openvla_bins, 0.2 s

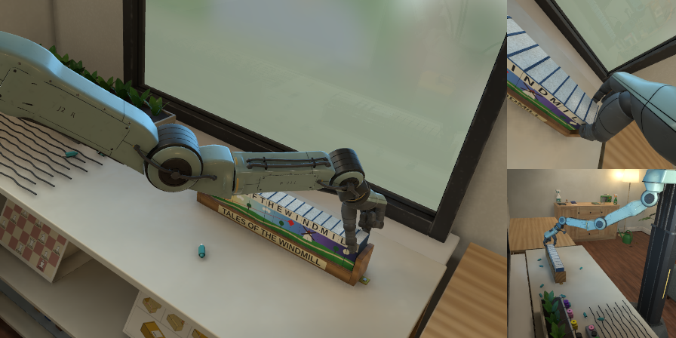R 253 166 1185, 7 92 38, 58 -35 74, 35, tips 20 20 149, 20 94 150, 8 54 76, -13 51 68. Base. Camera 1591, 12 -85 -52

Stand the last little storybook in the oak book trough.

129 123 125 128 128 128 78 128 127 128 128 128 128 128 128 128 128 128 128 128 128 128
